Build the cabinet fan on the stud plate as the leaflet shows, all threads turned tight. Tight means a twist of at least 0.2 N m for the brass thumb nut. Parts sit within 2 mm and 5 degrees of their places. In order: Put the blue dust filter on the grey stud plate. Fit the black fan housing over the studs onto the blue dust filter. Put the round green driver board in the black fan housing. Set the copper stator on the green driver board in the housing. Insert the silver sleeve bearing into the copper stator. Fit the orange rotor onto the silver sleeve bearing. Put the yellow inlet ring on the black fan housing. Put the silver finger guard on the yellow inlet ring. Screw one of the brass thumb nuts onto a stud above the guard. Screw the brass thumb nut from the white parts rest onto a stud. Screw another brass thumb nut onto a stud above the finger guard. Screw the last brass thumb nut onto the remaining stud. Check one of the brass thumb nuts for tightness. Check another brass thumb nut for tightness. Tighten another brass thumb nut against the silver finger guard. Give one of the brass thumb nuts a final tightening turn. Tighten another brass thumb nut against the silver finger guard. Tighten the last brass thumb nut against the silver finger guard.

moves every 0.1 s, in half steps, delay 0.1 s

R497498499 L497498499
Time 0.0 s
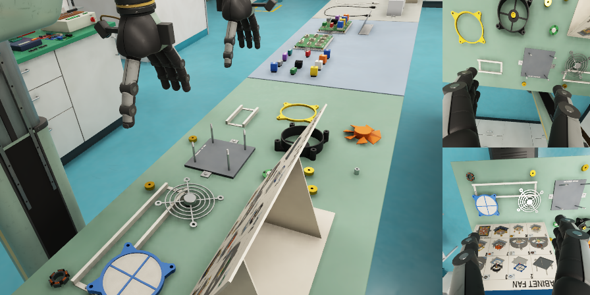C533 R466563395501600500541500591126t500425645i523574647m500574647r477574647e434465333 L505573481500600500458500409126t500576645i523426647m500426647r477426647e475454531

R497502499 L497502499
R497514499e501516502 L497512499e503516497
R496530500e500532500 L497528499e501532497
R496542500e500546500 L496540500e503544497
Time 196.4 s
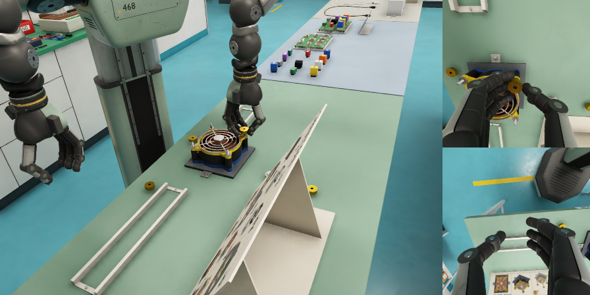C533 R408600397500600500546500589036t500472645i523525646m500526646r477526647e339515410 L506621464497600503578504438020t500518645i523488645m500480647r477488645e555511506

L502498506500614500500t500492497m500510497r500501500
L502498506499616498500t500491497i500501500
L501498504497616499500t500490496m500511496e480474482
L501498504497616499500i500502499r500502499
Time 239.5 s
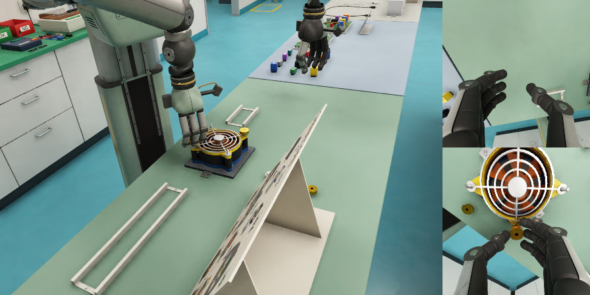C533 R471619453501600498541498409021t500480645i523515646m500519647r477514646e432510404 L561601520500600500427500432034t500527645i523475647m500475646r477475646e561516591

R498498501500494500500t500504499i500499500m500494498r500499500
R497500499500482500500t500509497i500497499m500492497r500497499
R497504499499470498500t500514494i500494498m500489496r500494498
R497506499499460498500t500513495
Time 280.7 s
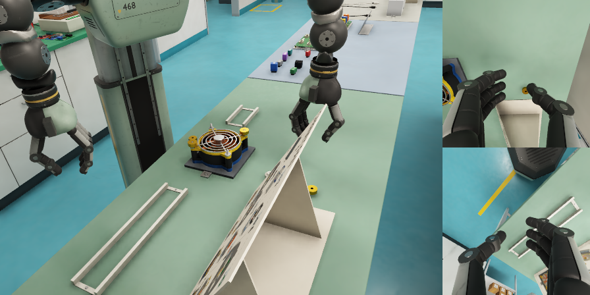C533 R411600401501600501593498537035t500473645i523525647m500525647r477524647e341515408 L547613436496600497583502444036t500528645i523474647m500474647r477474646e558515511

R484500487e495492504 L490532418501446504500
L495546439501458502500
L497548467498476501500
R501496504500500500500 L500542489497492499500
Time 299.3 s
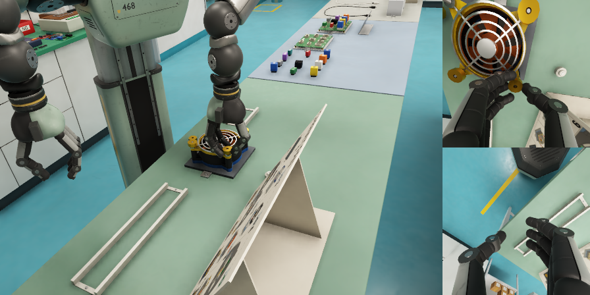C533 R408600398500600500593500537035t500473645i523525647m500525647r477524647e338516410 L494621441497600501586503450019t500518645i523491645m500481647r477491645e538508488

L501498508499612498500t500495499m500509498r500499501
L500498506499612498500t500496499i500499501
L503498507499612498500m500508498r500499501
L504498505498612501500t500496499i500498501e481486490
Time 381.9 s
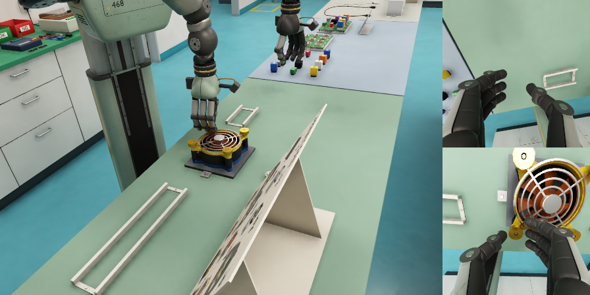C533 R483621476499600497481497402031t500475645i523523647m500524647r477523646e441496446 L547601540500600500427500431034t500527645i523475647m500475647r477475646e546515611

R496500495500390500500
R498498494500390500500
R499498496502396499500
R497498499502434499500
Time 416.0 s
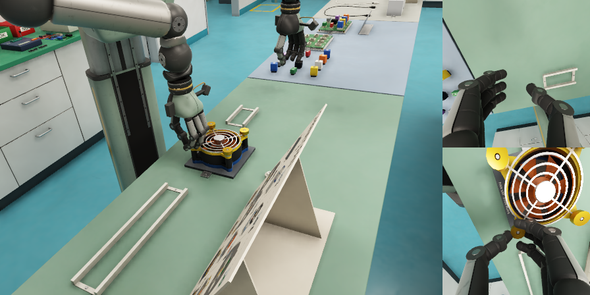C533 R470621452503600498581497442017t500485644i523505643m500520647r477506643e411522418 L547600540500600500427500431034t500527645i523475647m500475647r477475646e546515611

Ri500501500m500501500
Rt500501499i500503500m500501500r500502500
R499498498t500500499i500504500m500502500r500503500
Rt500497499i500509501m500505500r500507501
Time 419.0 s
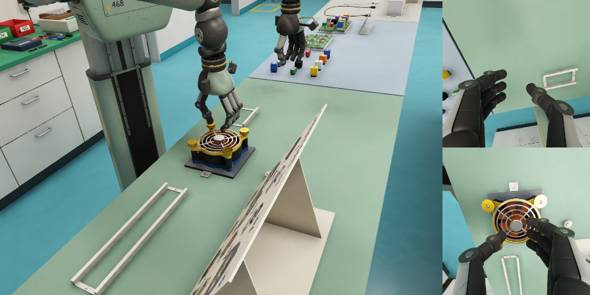C533 R490611459500600500589500454034t500473645i523525647m500525647r477525647e429511429 L547601540500600500427500431034t500527645i523475647m500475647r477475646e546515611

hold
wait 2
R503500501500482500500
R508500503500460500500
R516502507502436499500
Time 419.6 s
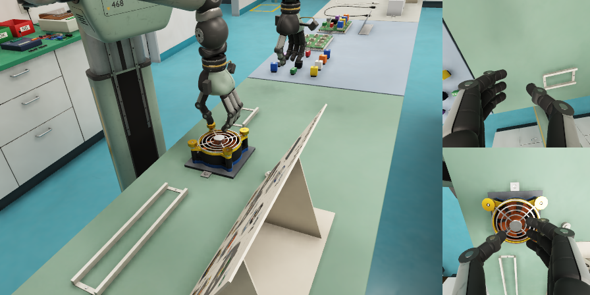C533 R491611459500600500593500463034t500473645i523525647m500525647r477525647e429511429 L547600540500600500427500431034t500527645i523475647m500475647r477475646e546515611

R520502507502416499500e525482524
R525502507502406499500e526476528
R525500507502404499500e527478530
R523502508502404499500e525482529
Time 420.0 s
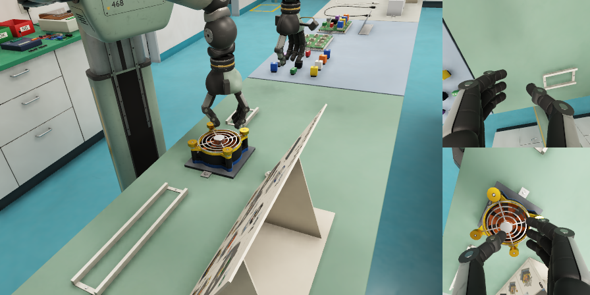C533 R496612461499600501597500524034t500473645i523525647m500525647r477525647e434508434 L547601540500600500427500431034t500527645i523475647m500475647r477475646e546515611

R522502506501404497500e525482531
R525502507503404497500e527482534
R525500507504404499500e528484536
R523502508504406499500e525486535
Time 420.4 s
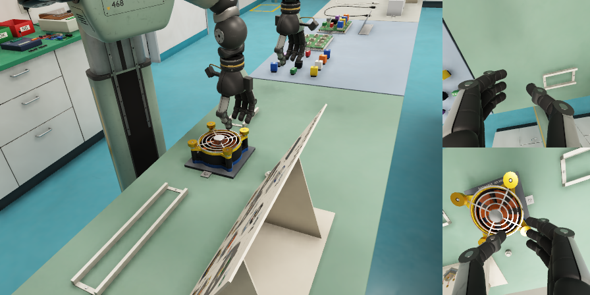C533 R502613462499600502557499582034t500473645i523525647m500525647r477525647e439503440 L547601540500600500427500431034t500527645i523475647m500475647r477475646e546515611

R523502508503404497500
R522504506503406497500e521502526
R522506506503416497500e519522514
R512520504501444497500e516534507
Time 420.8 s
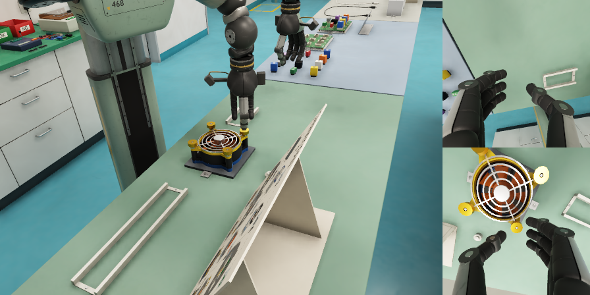C533 R507614464499600503491497600034t500473645i523525647m500525647r477525647e444501447 L547600540500600500427500431034t500527645i523475647m500475647r477475646e546515611

R503532503499474498500e511540500
R498532501e507538497
R496524501e506530498
R496514500
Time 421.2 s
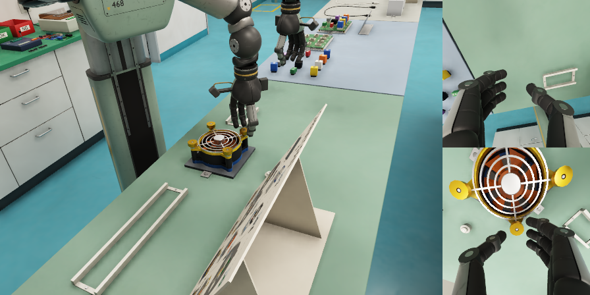C533 R509620464499600503473497596034t500473645i523525647m500525647r477525647e446508447 L547600540500600500427500431034t500527645i523475647m500475647r477475646e547515611

hold
hold
R496498501
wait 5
Rt500501500i500498500m500499500r500498500
R496498501t500504500i500495500m500495500r500495500
R496498501500502500500t500508500i500492500m500492500r500491500
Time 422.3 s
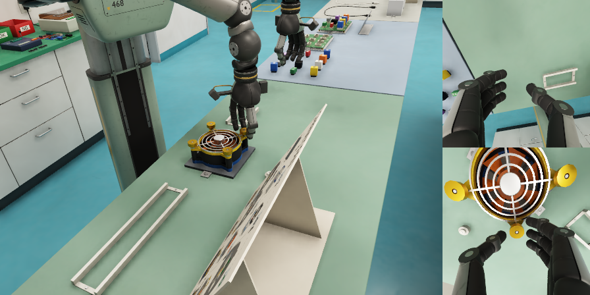C533 R509621464499600503473497596034t500473645i523525647m500525647r477525647e446510446 L547601540500600500427500431034t500527645i523475647m500475647r477475646e546515611

R496498501500506500500t500511500i500490500m500489500r500489500
R498498501500518500500t500510500i500495500m500490500r500494500
R497498499500532500500t500502500i500495500m500500499r500494500
R497498497500548500500t500503498i500498499m500497498r500498499
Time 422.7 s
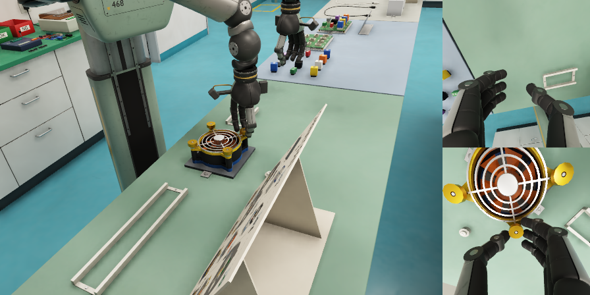C533 R509621465499600503479497598020t500481645i523516647m500518647r477515647e446511446 L547601540500600500427500431034t500527645i523475647m500475647r477475646e546515611

R495500498500562500500t500510496i500495498m500493497r500495498
R495500498499568498500t500517493i500493497m500488497r500493497
R495498498500562500500t500518492i500492497m500488497r500492497
R494498500500538500500t500517493m500488497
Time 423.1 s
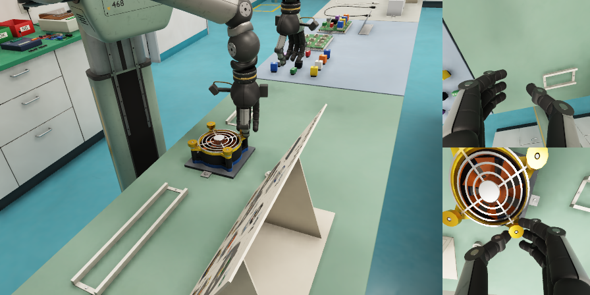C533 R509621464501600503521497598016t500483644i523512645m500517646r477510645e444515443 L547601540500600500427500431034t500527645i523475647m500475647r477475646e546515611

R495498504500512500500i500494498m500486496
R495496504500502500500m500485495
hold
R497498503500504500500
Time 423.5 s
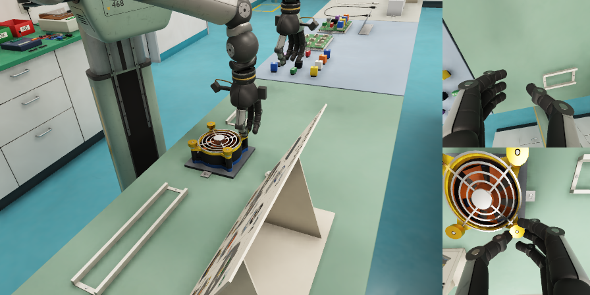C533 R508621463501600503538497592015t500485644i523511645m500518647r477504643e443516441 L547601540500600500427500431034t500527645i523475647m500475647r477475646e546515611

R495498504500524500500e504504505
R494498502500544500500
R494498502500550500500
R495498504500544500500
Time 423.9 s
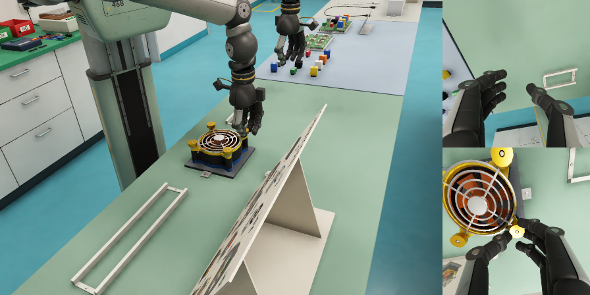C533 R508621463502600503557497582015t500485644i523511645m500518647r477504643e443517441 L547600540500600500427500431034t500527645i523475647m500475647r477475646e546515611

R497498503500528500500
hold
hold
Rt500512495i500496499m500488496
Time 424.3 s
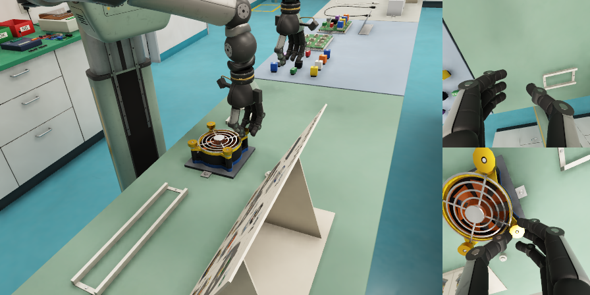C533 R508621463502600502570497572016t500485644i523511645m500518647r477504643e442519440 L547601540500600500427500431034t500527645i523475647m500475647r477475646e546515611

Rt500504499i500499500m500496499
Rt500499500i500501500m500501500
R498498505r500501500
Ri500501500m500501500r500502500
Rt500500499i500502500m500501500
Rt500498499i500504500m500503500r500504500
Rt500494499i500510500m500506499r500511501
Rt500490500i500513501m500506500r500516503
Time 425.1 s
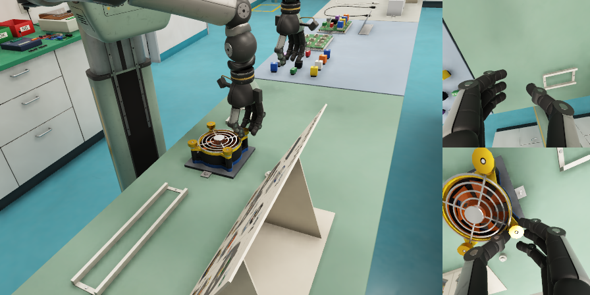C533 R508621463502600502570497572022t500481644i523513645m500521648r477506643e442519440 L547601540500600500427500431034t500527645i523475647m500475647r477475646e546515611

Rt500490500i500510501m500503499r500515503
Rt500495501i500505501
Rt500499501r500505501
Rt500502500
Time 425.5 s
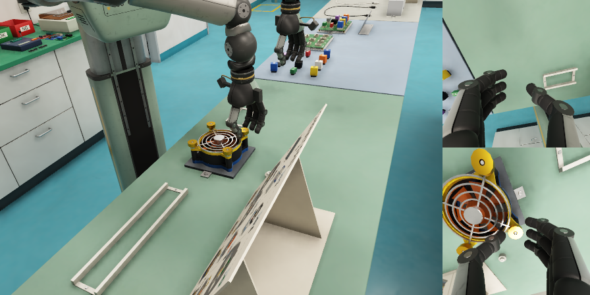C533 R508621463502600502570497572036t500472644i523524646m500525647r477522646e442519440 L547600540500600500427500431034t500527645i523475647m500475647r477475646e546515611

Rt500502500r500502500
hold
Rr500501500
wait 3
R498498501500480500500
R498498501500456500500
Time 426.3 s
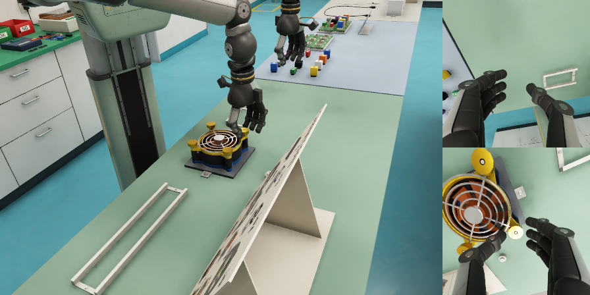C533 R508621463502600502570497572034t500473645i523525647m500525646r477525646e442519440 L547601540500600500427500431034t500527645i523475647m500475647r477475646e546515611

R499498503500426500500e510476515
R500498504502402499500
R500498506502390499500
R498498505502388499500
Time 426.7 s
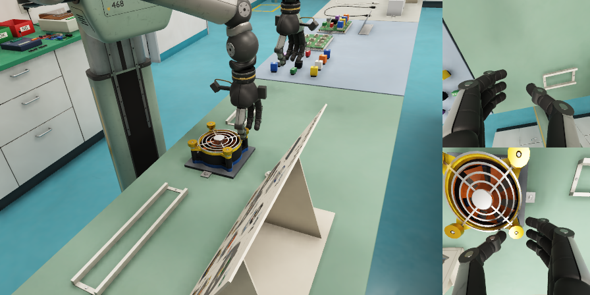C533 R508621464500600503526497597034t500473645i523525647m500525646r477525646e444515443 L547601540500600500427500431034t500527645i523475647m500475647r477475646e546515611

R495498504499390498500
R495498504499398498500e511490517
R497498503500436500500
R496500501500476500500
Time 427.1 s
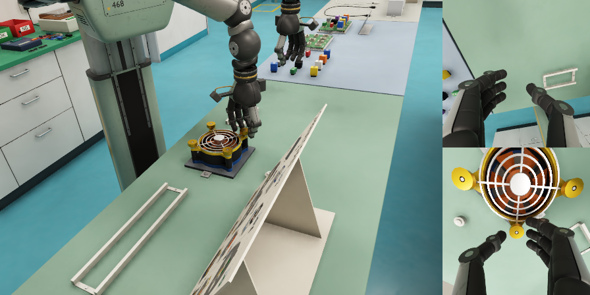C533 R508621465498600502447497585034t500473645i523525647m500525646r477525646e446510447 L547600540500600500427500431034t500527645i523475647m500475647r477475646e546515611

hold
hold
Rt500501500i500498500m500499500r500499500
Rt500505500i500495500m500495500r500495500
Rt500508500i500492500m500492500r500492500
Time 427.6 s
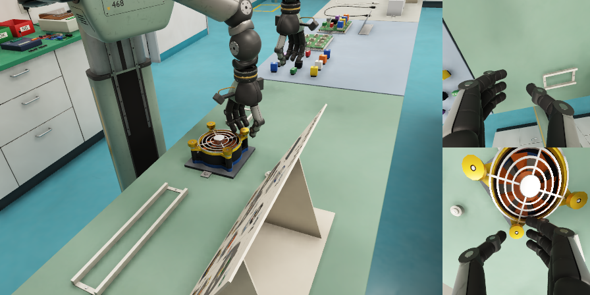C533 R508621465498600502439497579034t500474645i523525647m500525646r477525646e447510447 L547601540500600500427500431034t500527645i523475647m500475647r477475646e547515611

Rt500511500i500490500m500489500r500490500
Rt500501500i500499500m500499500r500499500
Rt500506498i500498499m500498499r500498499
Rt500512495i500496498m500494497r500496498
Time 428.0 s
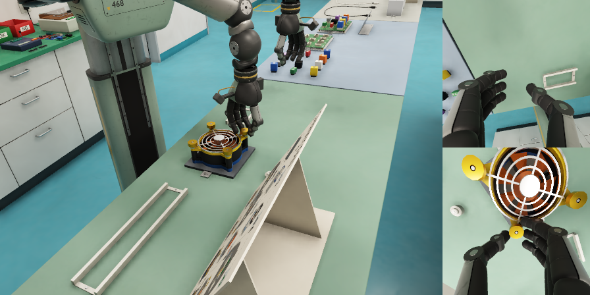C533 R508621465498600502439497579022t500480645i523517647m500519647r477517646e447510447 L547600540500600500427500431034t500527645i523475647m500475647r477475646e546515611

Rt500518492i500492497m500490496r500492497
Rt500516493
R494496502500502500500t500516493i500493498m500487496r500494498
R494496502500506500500m500485495
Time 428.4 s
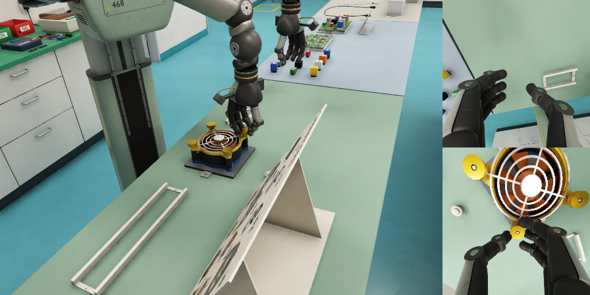C533 R509621465498600502439497579018t500484643i523512645m500520646r477511644e447510447 L547601540500600500427500431034t500527645i523475647m500475647r477475646e546515611

R494496502500518500500m500485496
R496496501500532500500t500516493
R496496500500540500500r500499500
R496496500500542500500m500485495
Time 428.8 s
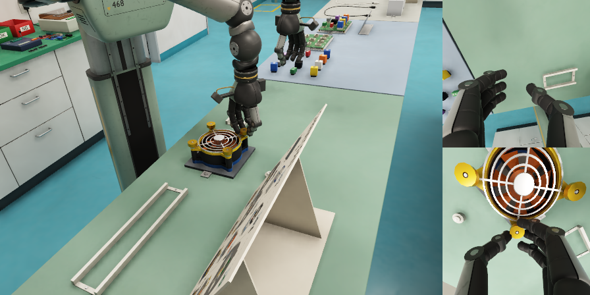C533 R509621465498600503453497588017t500484643i523510644m500519647r477508643e446511446 L547601540500600500427500431034t500527645i523475647m500475647r477475646e546515611

R496496500500544500500t500516493r500499500
R496498501500542500500
R494496502500528500500
Rt500515494m500484495
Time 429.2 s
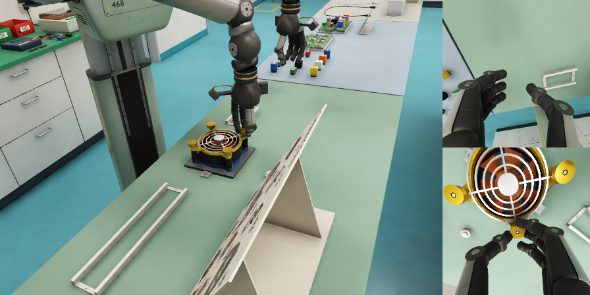C533 R509621464499600503481497598016t500485643i523508644m500519647r477507643e445514444 L547600540500600500427500431034t500527645i523475647m500475647r477475646e546515611

hold
hold
R495498504500522500500
R494498502500542500500
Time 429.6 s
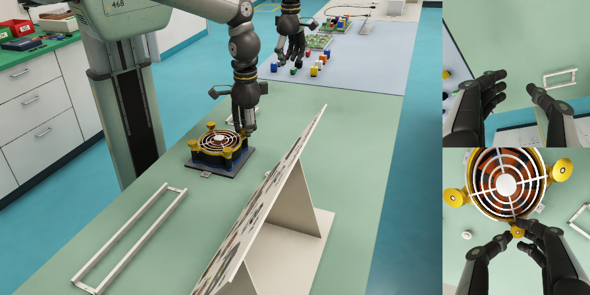C533 R509621464499600503485497599016t500486644i523508644m500519647r477507643e445515443 L547601540500600500427500431034t500527645i523475647m500475647r477475646e546515611

R494498502500548500500
R497498503500544500500i500501500m500482493
R498496505500528500500
R498498505
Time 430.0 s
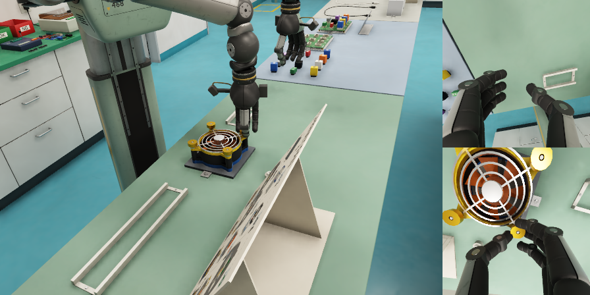C533 R508621463501600503516497599016t500486644i523507644m500520647r477507643e443518441 L547600540500600500427500431034t500527645i523475647m500475647r477475646e546515611

hold
hold
R498496505500524500500
R497496503500544500500
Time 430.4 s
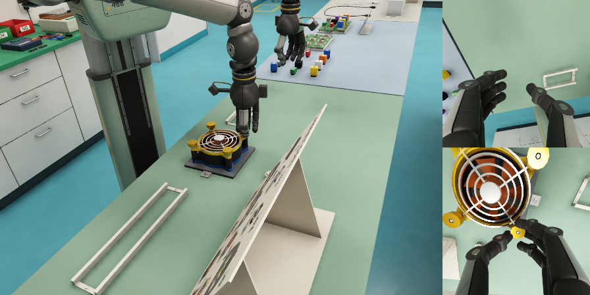C533 R508621463501600503519497598016t500486644i523507643m500520647r477507643e443518441 L547601540500600500427500431034t500527645i523475647m500475647r477475646e546515611

R497498503502550499500
R497498503502544499500
R498496505500526500500i500503501
R500498506500512500500
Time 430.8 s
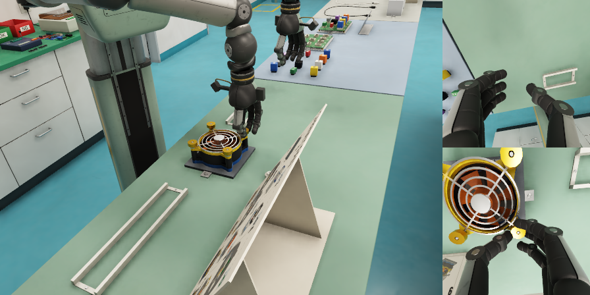C533 R508621463502600503548496588018t500485644i523506643m500521647r477507643e442521439 L547600540500600500427500431034t500527645i523475647m500475647r477475646e546515611

Ri500504502m500480492
hold
R500498506500506500500e506496504
R500498506500524500500e505502507
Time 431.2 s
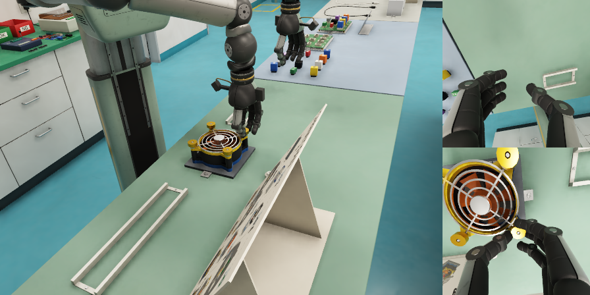C533 R508621463501600503550497587018t500485644i523506643m500521647r477507643e442521439 L547600540500600500427500431034t500527645i523475647m500475647r477475646e546515611

R500498504500542500500
R501496504499548498500
R501498502499544498500
R501498504501526497500i500506502m500479491
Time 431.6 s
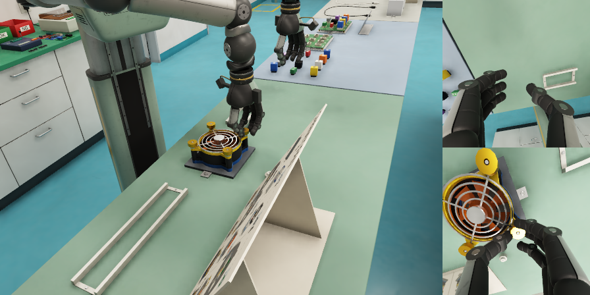C533 R507621463502600502571497570018t500485644i523505643m500521647r477507643e441523439 L547600540500600500427500431034t500527645i523475647m500475647r477475646e546515611

hold
R503496503500504500500i500508503m500479492
hold
hold
